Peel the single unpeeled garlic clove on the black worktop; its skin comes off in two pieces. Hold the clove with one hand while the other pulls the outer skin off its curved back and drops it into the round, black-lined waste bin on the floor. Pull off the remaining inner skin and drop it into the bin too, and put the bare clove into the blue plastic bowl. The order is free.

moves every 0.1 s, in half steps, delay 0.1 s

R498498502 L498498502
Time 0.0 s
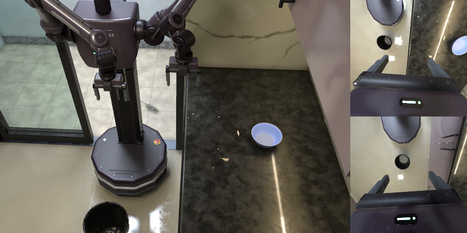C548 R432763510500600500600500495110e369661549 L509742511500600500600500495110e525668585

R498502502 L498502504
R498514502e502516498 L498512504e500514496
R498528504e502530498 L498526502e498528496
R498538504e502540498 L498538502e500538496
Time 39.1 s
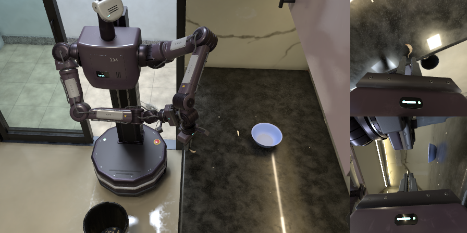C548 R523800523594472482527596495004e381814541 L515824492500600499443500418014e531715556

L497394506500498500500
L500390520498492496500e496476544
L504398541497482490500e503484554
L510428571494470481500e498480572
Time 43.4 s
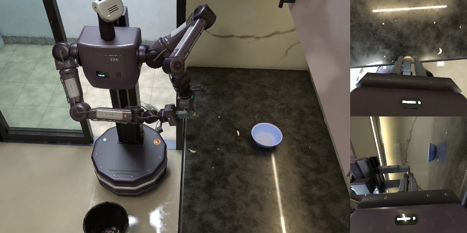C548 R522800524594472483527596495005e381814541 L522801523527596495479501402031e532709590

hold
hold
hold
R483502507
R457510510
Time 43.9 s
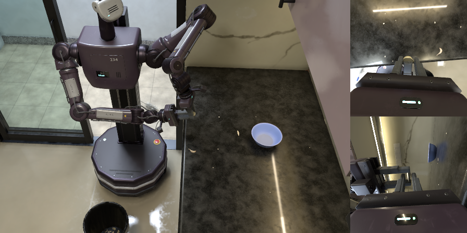C548 R522800524594472482527596495018e381814541 L522801523527596495479501402031e532709590

R439518505490500505500 L512494499
R435520490471500515500 L537486493
R450518476458500526512 L568482486500502498500
R471516463449502532500 L592482480498506498500
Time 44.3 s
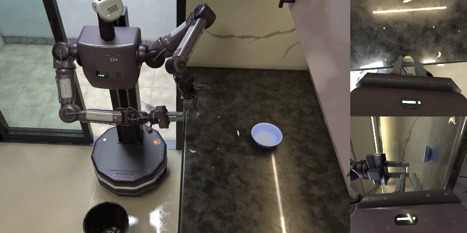C548 R510804522597478486519596481018e369813537 L528799522527596495478501402031e532709591

R488512457445502533500 L604486477498510500500
R494508453443500533500 L606486477498512500500e500498500
R496506451445500533500 L606488477498514498500
R494508451445502533500 L604488477498514496500
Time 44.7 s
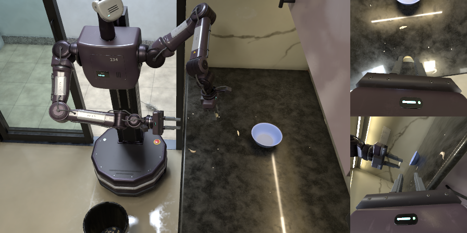C548 R507807512599498490496582443030e363799525 L551797516527596493471501404031e532709593

R496508451445502535500e511422463 L605488475498514496500
R498506452445502535500e519418468 L607486475498514498500
R502510450445502533500e526426476 L607488475498514498500
R509514449445502533500 L607488475498514498500
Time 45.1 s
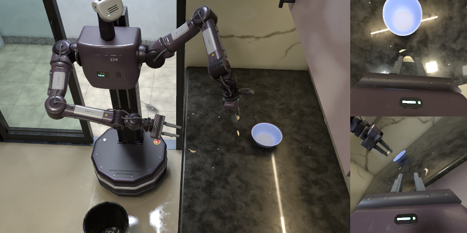C548 R507809501597519484477547415030e364782517 L575794510527596489461501408031e533710589

R522520452449502532500 L605490475498514498500
R540528459458502526500 L605490475498514498500
R547530470468502519500 L592504478498512498500
R540524481481502512500 L572530484498510498500
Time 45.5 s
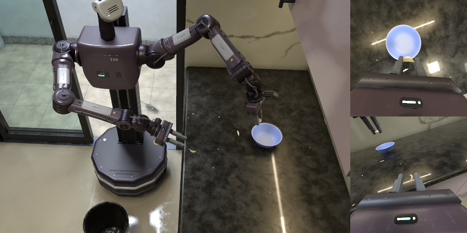C548 R514815490591532474470508405030e376770515 L599793505527595486452500412031e536713578

R525514492490500505500 L543544492498506498500
R508502501496500502500 L514542497
R498498504 L498528500
hold
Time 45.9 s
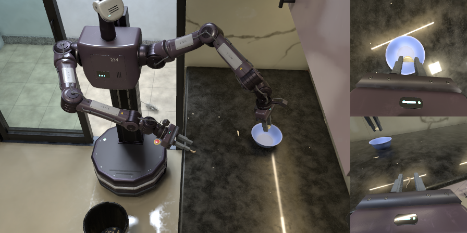C548 R519817488589534471469500405030e384770517 L607802503526595484448500414031e539720571

L496500502
hold
L498500502
R500500502500498500500 L500506504
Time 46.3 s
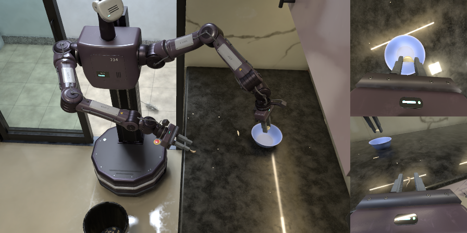C548 R519818488589534471469500405030e384770517 L607803503527595484448500414031e540720572

R502502500 L499516506
R506506499500496500500 L501530508
R510510499500492500500 L505542510
R512510499500492500500 L505548510
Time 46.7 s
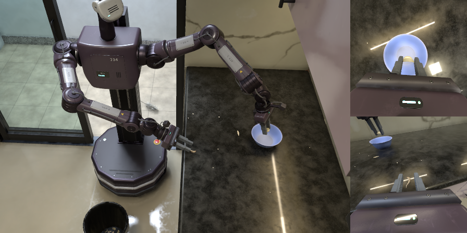C548 R520819488590534474472500404030e385771518 L608808503527595484448500414031e541722572

R512510499500494500500 L503548508
R508512499500496500500 L499546506
R504514500 L497544506
R502512500 L495536506
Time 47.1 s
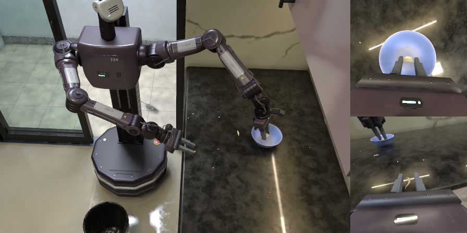C548 R523822487591534478476500403030e389772519 L609819504527595484449500414031e543728572

R500508502 L498524504
R500504502500500500496 L498512504500500500510
R498500502
L496498502
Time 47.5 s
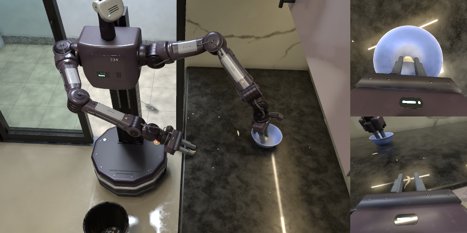C548 R524824487591535478476500403030e390774520 L609825504527595484449500414031e545731571

hold
R498498502498500498496
hold
R498498502500500500496
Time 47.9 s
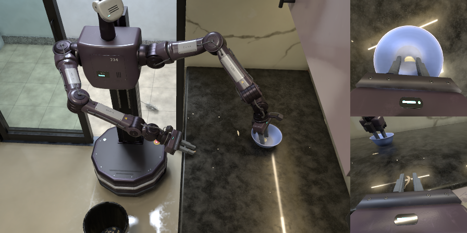C548 R523824487591534477476500403022e390774520 L609825504527595484449500414041e545731571

hold
R498496504500500500496
hold
R498498502500500500496
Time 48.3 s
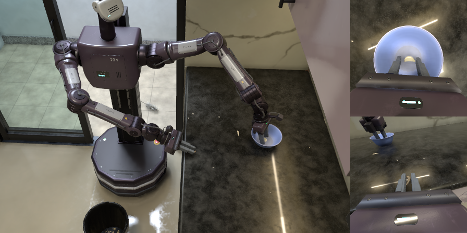C548 R523824487591534478476500403014e390774520 L609825504527595484449500414041e545731571

hold
R498498502500500500497
hold
hold
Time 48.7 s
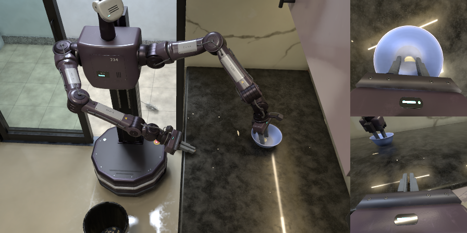C548 R523824487591534478476500403006e390774520 L609825504527595484449500414041e545731571

hold
R498498504500500500497
hold
hold
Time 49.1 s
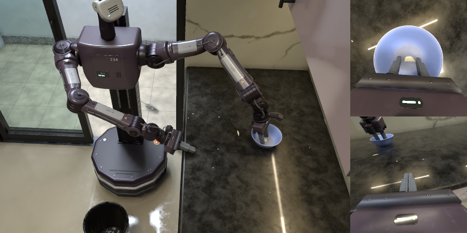C548 R523823487591534477476500403000e390774520 L609825504527595484449500414041e545731571

hold
R500506504500498502530 L493470507
L485442511
L477416514
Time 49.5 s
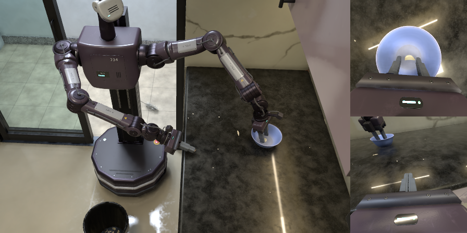C548 R523823487592534478476500403000e390774520 L608820505527595484449500414041e544730572

L470406519500500502500
L460404527502500504500
R498506504 L449412534505498508500
R497508506500500498500 L443424535507498511500
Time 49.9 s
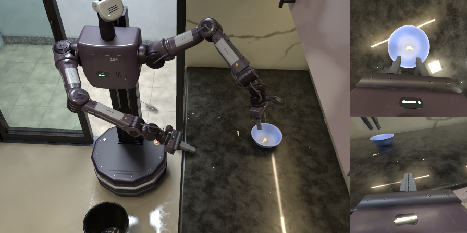C548 R523823487592534478476500403000e390774520 L601801510525596485449500414041e539718579

R495510506498500496500 L443436533507500511500
R495504506499500494500 L453452528
R494504501498500496500 L466466521504500504500
R494504503 L481484510502500504500
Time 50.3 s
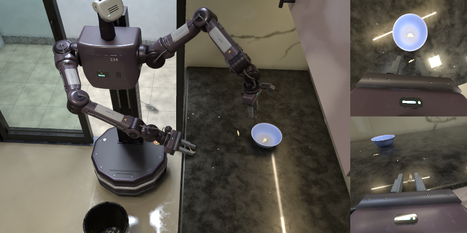C548 R523824487593530478477500403030e389776520 L590788516520597488449500414041e533709585

L494496503
R496504502
hold
R496504502500500502497
R494504499
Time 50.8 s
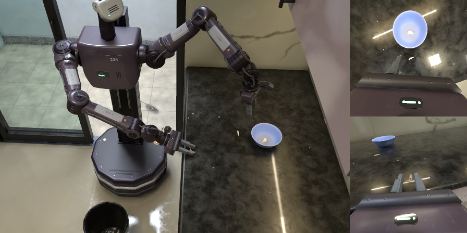C548 R523824487593529478477500403030e389777520 L589787517518598489449500414041e532708586

R494504495
hold
hold
R494504497500500502497
hold
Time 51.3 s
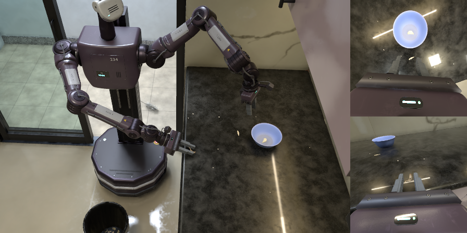C548 R523824487593529478477500403027e389777520 L589787517518598489449500414041e532708586

R494504497500502502497
hold
R496504500500500502497
hold
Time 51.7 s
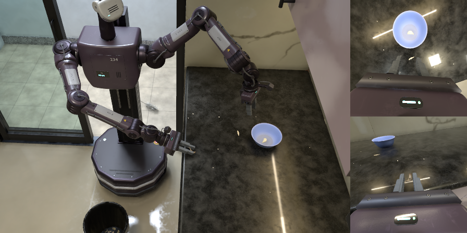C548 R523824487593529478477500403022e389777520 L589787516518598489449500414041e532708586

R496504500500500502497
hold
R496504500500502502497
hold
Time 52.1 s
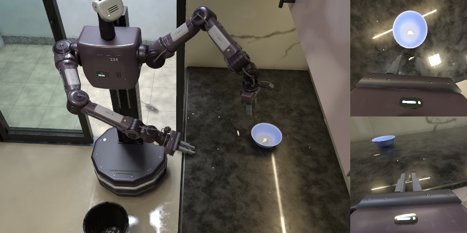C548 R523824487593529478477500403016e389777520 L589787517518598489449500414041e532708586

R496504500500500502497
hold
R496504500500500502497
hold
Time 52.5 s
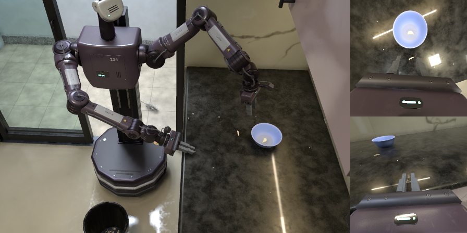C548 R523824487593529478477500403011e389777520 L589787517518598489449500414041e532708586

hold
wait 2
R496498500
R496490500
R498478500
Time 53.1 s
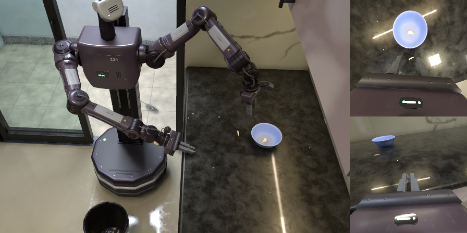C548 R523824487593530478477500403009e389776520 L589787517518598489449500414041e532708586

R498468502
R498468504
R498476504
R498484502
